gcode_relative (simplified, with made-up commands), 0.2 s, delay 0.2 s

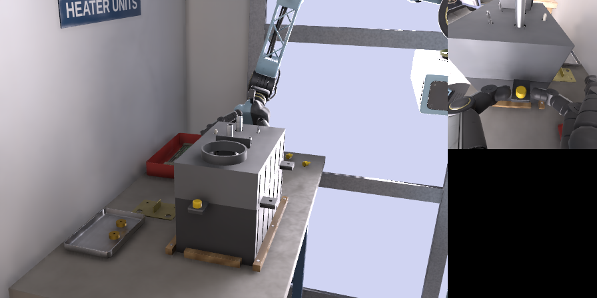R 621 -70 160, -1 86 -51, 100 2 1, 35, tips 0 -33 158, 30 120 160, 0 26 160, -30 119 162. Base. Camera 276 1221 651, 28 -89 -35, -95 -30 2

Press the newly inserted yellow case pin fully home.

G91 G1 X-8.1 Y1.9 Z9.4 A0.0 B0.3 C0.0 S31.0
M100 (thumb) 0.0 1.4 -0.2
